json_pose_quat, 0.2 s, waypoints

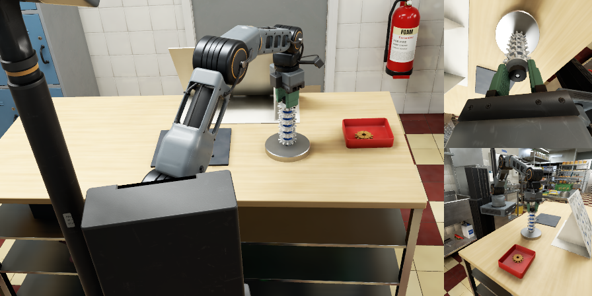R 503 -342 1017, 0 -1 -100, -91 -41 1, 36. Base. Camera -736 -67 1747, 82 -5 -57, -11 -99 -8
{"arm": {"position": [0.503, -0.342, 1.017], "rotation": [0.004, 0.839, -0.545, 0.001], "gripper": 0.036}, "base": [0.000, 0.000, 0.000]}

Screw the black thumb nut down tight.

{"arm": {"gripper": 0.019}}
